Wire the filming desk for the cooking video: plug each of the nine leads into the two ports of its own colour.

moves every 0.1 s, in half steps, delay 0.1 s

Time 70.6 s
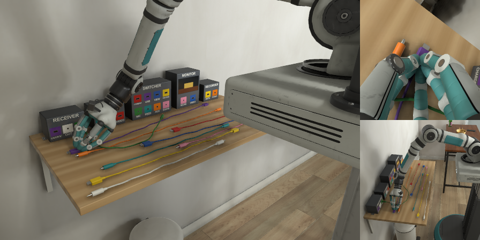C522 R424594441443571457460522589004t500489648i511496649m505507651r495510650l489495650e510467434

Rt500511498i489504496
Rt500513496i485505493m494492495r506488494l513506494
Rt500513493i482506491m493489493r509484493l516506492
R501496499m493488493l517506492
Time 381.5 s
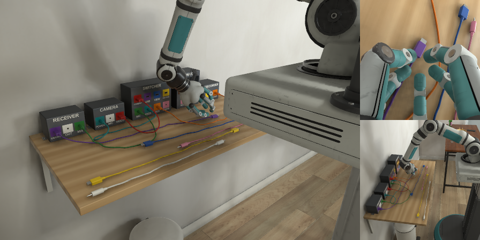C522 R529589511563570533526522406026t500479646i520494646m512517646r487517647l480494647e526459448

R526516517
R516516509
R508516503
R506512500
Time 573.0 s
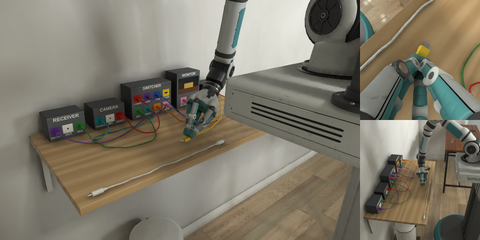C522 R509588453457571444439522576001t500490650i504498649m505507651r495506651l492496651e551448456

Ri456514460r529460458
hold
hold
hold
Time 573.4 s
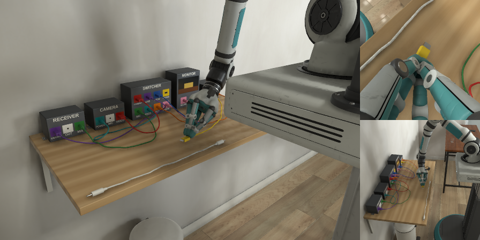C522 R509588453457571444439522576001t500491650i503499649m505508651r496506651l493497651e551448456

hold
hold
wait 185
R501490501500502500500
R501488501
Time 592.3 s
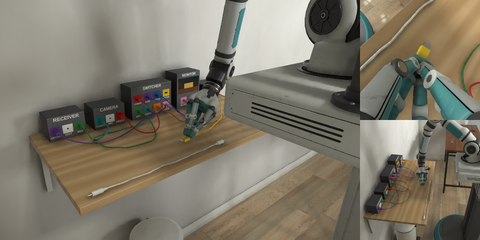C522 R509588453457571444439522576002t500491650i503499649m505508651r496506651l493497651e551448456

R503492500
hold
hold
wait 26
R502476506500508500500
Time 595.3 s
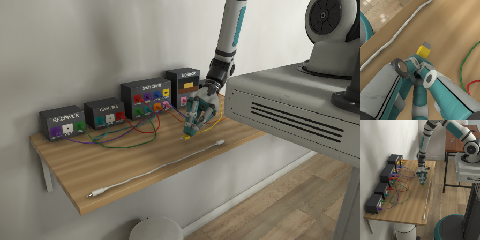C522 R509586453456571445439522576002t500491650i503499649m505508651r496506651l493497651e551447455

R503452516501518499500
R506444524501528499500
R504448531501536499500
R502458536501540499500
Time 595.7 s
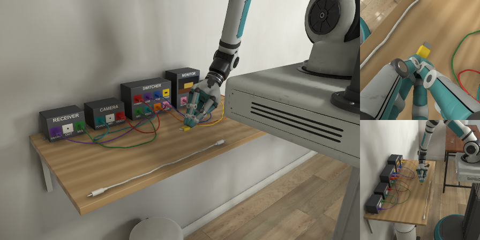C522 R509579457450572451449522583002t500491650i503499649m505508651r496506651l493497651e555440451

R502468536502540496500
R499472538502542496500
R499474541500544497500
R499480541500544497500
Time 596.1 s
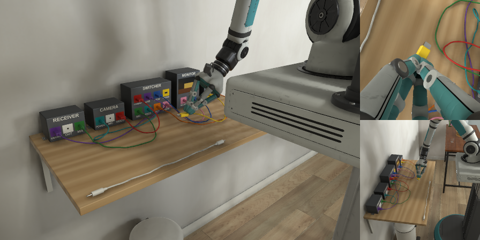C522 R509571466440573469478522595002t500491650i503499649m505508651r496506651l493497651e560432445

R499482541500544497500
R497484545500544497500
R496486547502546496500
R494488548502546496500
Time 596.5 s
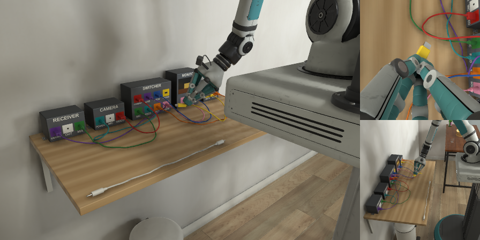C522 R508567476434575490511522597002t500491650i503499649m505508651r496506651l493497651e562428441

R494490545500544497500
R493492549499544496500
R491494550499546496500
R488496550499544499500
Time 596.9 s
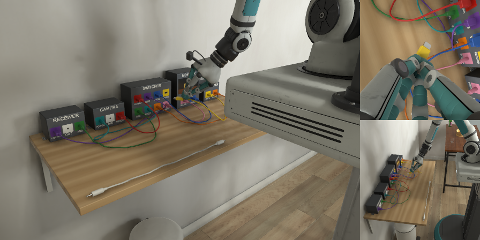C522 R506566487437577512543522588002t500491650i503499649m505508651r496506651l493497651e561426437

R490498549499542499500
R487502554500542497500
R484506557499544496500
R480510558497542497500
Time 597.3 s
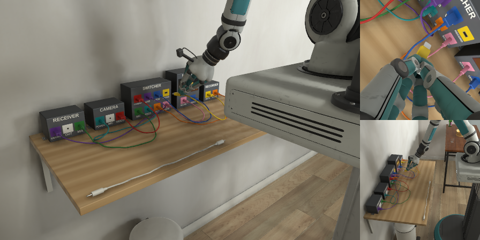C522 R503566499446578530569522569002t500491650i503499649m505508651r496506651l493497651e557427437

R478512557499536499500
R478516554500528500500
R479518548500522500500
R482516537500512500500
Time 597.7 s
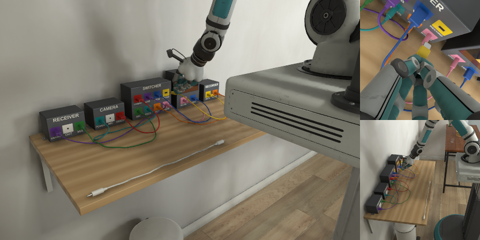C522 R498569512457580542585522547002t500491650i503499649m505508651r496506651l493497651e551432440

R487510525500506500500
R494504514
R498502507
R500500503
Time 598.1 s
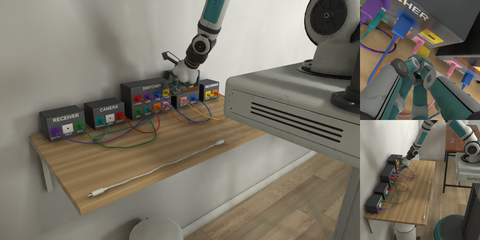C522 R495572518460580544588521542002t500491650i503499649m505508651r496506651l493497651e548436443

hold
hold
hold
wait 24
R503498500501500501500
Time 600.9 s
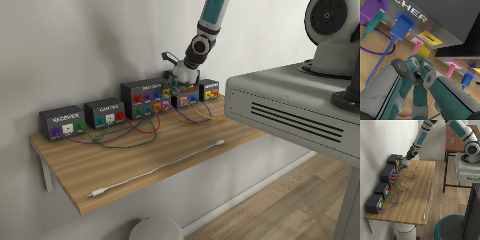C522 R494573519460580544588521542002t500491650i503499649m505508651r496506651l493497651e547436444

R501500501503498503500
R501500501504498504500
R500500503504498507500
R501500501504498507500
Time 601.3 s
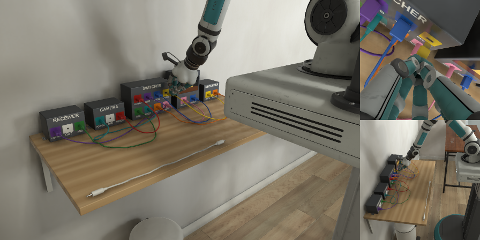C522 R494573519458579545588522543002t500491650i503499649m505508651r496506651l493497651e547437444

R501502501504500504500
hold
hold
R501496499
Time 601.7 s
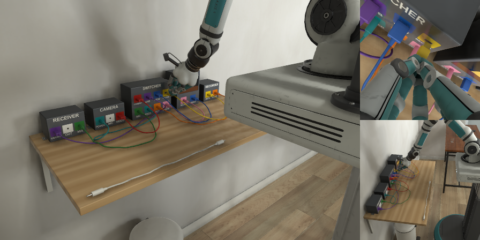C522 R494573520455576547587524544002t500491650i503499649m505508651r496506651l493497651e548438445

hold
hold
hold
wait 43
R501498499498500504500
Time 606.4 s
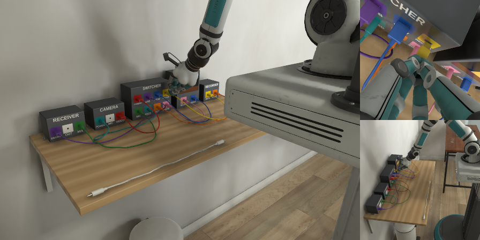C522 R494573520455576547587524544002t500491650i503499649m505508651r496506651l493497651e548437445

R501500501495500507500
R500500503
R498498504
R497498505
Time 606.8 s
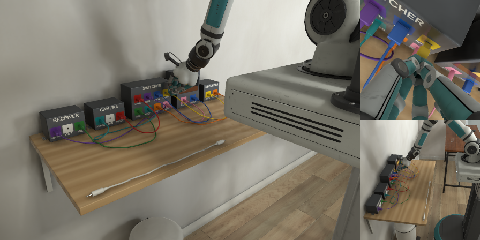C522 R494573520453576545586528543002t500491650i503499649m505508651r496506651l493497651e548438446

R494498508
hold
R497496505m470457456
hold
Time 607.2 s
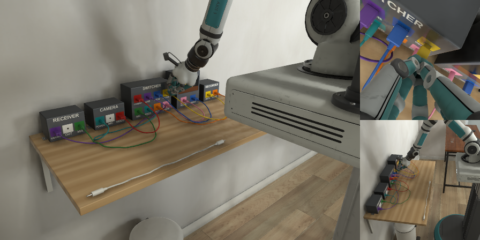C522 R493573521453576545586528543002t500491650i503499649m505508651r495506651l492497651e548439446

Rt500533475i460513465m471459461r527462462l545516462
Rt500527481i468512474m475466471r522468472l537514472
Rt500520487i477509484m480473481r516475482l528511482
Rt500513492i487507492m485482488r509484490l517508490
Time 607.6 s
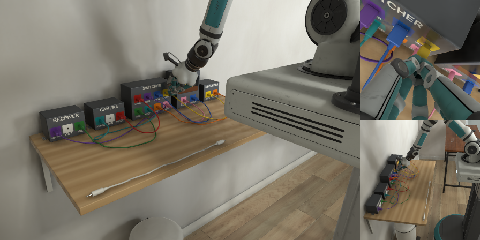C522 R493573521453576545586528543002t500491650i503500649m505509651r495507651l492497651e548439446

Rt500507495i495504497m490489493r504490495l509506495
Ri495504497m490488492r504490495l509506495
Ri495504497m489487492
Rt500508496i495504497r506490495l510506495
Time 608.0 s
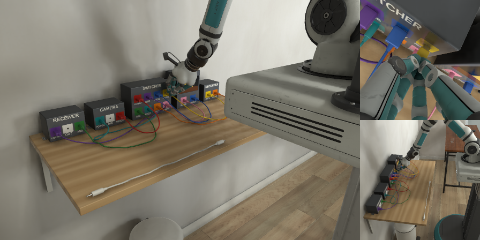C522 R493573521453576545586528543006t500489649i504500649m504511652r493508652l490497652e548439446

R500496503i496503496r507489494l509506494
R498492504t500507496
R497492505i497503496m489487491
R494494508t500506496i497503497m488487491r508489494
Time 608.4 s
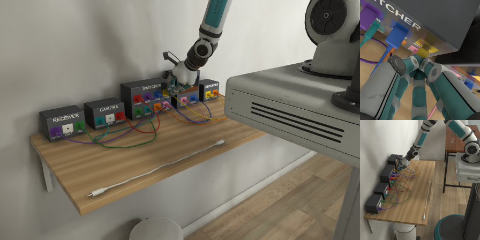C522 R493573522453576545586528543006t500490649i505500648m504511652r492508652l489497652e548438446

R495496510l510506494
R495496507i497503498
Ri498503498l510507495
R497496505t500505497
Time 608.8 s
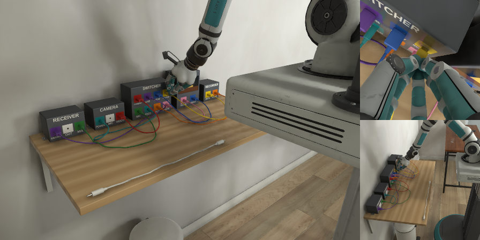C522 R492572522453576545586528543006t500490648i505501648m502511652r491508652l488496652e548439446

Rm489487492l509507495
Rm489487491l509507494
R495496510i498503498r509489494
R492496512
R491496514t500504497i499502498
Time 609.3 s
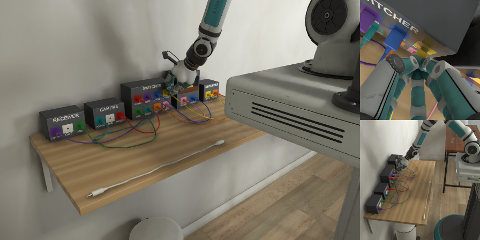C522 R492572522453576545586528543006t500490647i506501647m500511651r489507652l486496652e548439446

R491496514r510490494
R491496514m493488493l511508494
R492496512m493488493r511491494
hold
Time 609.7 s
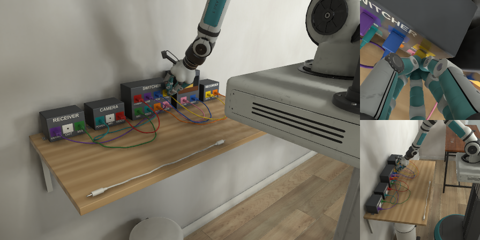C522 R491572523453577544586527543006t500491646i507501647m499510650r488506652l484494652e547439447

R495498510m494488494r510491494
Rl511509494
hold
R497498511r509491494
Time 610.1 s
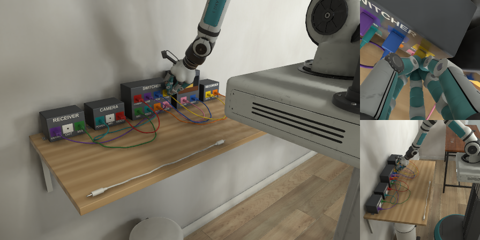C522 R491572523453576544586527543006t500491646i507501647m499509650r488506652l484494652e547439447

R498494513
R499492517m495489494
R496494517503500503500
Rm496489494
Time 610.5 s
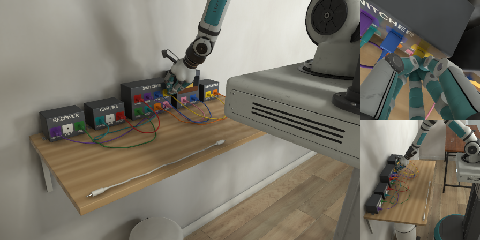C522 R492571524453576544586528543006t500491646i507501647m498508650r486506652l483494653e548439447

Rr509492494
hold
Rm497490495
Rr509491494l513509493
R495496515
R496494517r509491494
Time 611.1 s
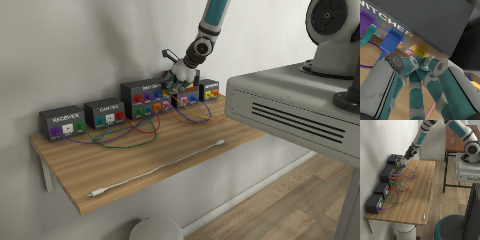C522 R491571524453576544586528544006t500491646i508501647m497507649r486507652l482494653e548439447

R496494520r509491494
R493494519
R493496519r509491494
Ri496501498
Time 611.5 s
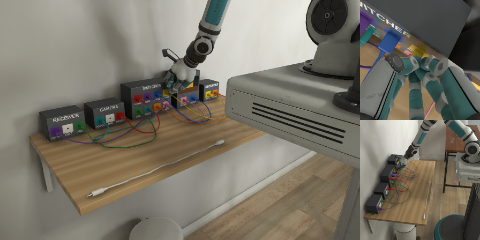C522 R492571525453577544586528544005t500491646i509502648m496505648r485507652l480494653e548439447

hold
hold
R497498508
R500498500i496502498m497496497r508489494
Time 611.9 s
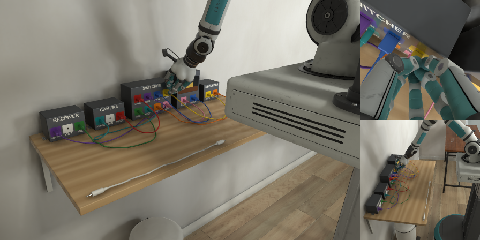C522 R491571525453577543586528544005t500491646i509502648m496504647r484507652l480494653e548439447

R503498500t500500499i500501500m500499500r505493496l511507495
R501496501t500492500i508498500m505505501r500500496l502504495
Rt500488500i513496498m508510499r496505495l496502494
Rt500489501i512496498m509511500r496505496l495502494
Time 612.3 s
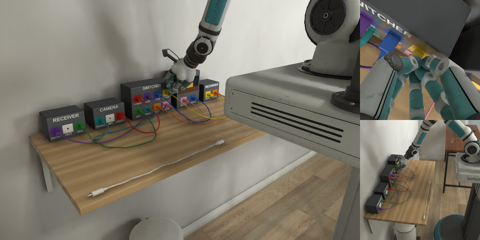C522 R491571524452576544586528544005t500489646i512502649m497504647r485507651l481495652e548438447

Rt500494501i507496499m507508500l497501495
Rm506505500r497504499l496500498
R504496499t500497500i505496501m506505500r499506500l496498500
R504494496t500497500i505495501m506505500
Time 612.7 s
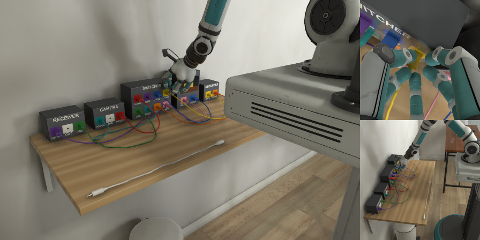C522 R491570525452575545586528543022t500479647i520498646m506513646r482512647l478497646e548438446

R506490492t500498500i504494501r501504500l499498501
R509486489t500501500i501497501m502501501r503501500l499498501
R515476484t500499500i500499500m501500500r502502500l501499500
R520468474497500500500t500507496i490504495m494491495r508492495l509502495
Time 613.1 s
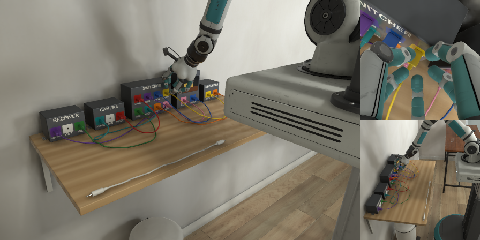C522 R492569523452575545586528544030t500477647i524492647m511517647r483517647l475494647e549437445

R523464466494506500500t500501500i499501500m501500500r502500500l501499500
R522466459492512499500m501500500r501501500l501499500
R520474453487518501500t500508496i489504494m493490493r508491493l512503494
R520486450483526499500t500521487i472509480m484477480r518477480l528508481
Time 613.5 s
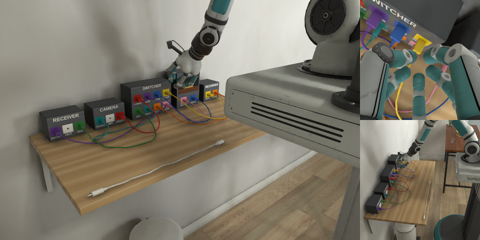C522 R497562517454577544587529539024t500479646i521494646m510515646r487516646l478494646e553429438

R520494447480532499500t500523485i469510477m482475477r519474477l530509478
R519498443479536497500t500491506i510497507m508511507r494509507l490497507
R519502440478538493500i512497507m510512508r493511507
R519506437478540490500t500490505i512498506l488498507
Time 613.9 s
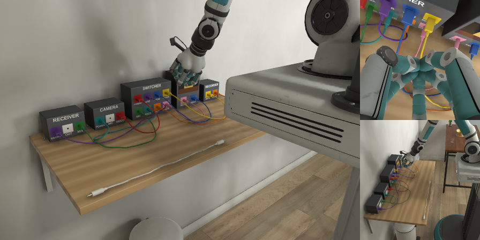C522 R501560506465584542594532513003t500489641i510496640m504506639r493507640l490496640e554424430

R518508442482540495500r496505503
R516510446487538498500i502500501
R519514443489538497500r500501501l500500501
R520514442489540494500
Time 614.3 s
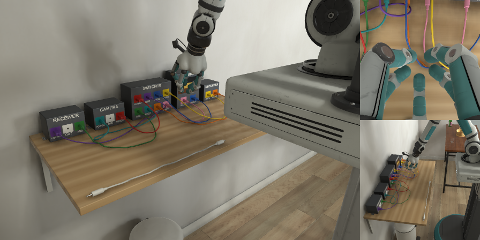C522 R506562493481590538594528482026t500479646i521494646m513516646r486517646l479494646e552421424

R519514440489540491500m500501500l501500500
R518516442494540490500
R518518439497540487500i499499500m499500500r501500500
R521520436500542484500
